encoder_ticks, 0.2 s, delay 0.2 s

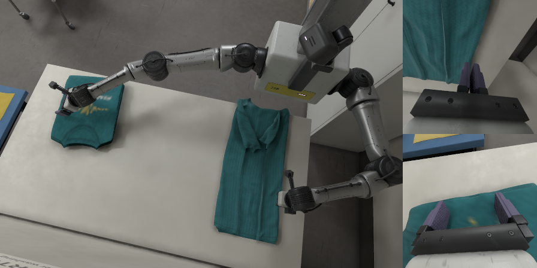R joints 70 76 -78 29 52 -43 -124, 372 -989 73, 11 -80 -60, -99 -14 0, 92. L joints 94 22 -92 87 94 -90 70, 564 59 101, 0 0 -100, -8 100 0, 6. Torso joints 173. Base. Camera 733 -280 1138, -33 -5 -94, -25 97 3
2848,2909,1158,2377,2639,1562,638,92,3117,2295,1000,3038,3117,1029,2839,6,173,0,0,2048

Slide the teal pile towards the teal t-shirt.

2810,2988,1142,2567,2602,1502,767,92,3118,2301,1000,3045,3118,1028,2840,8,172,0,0,2048
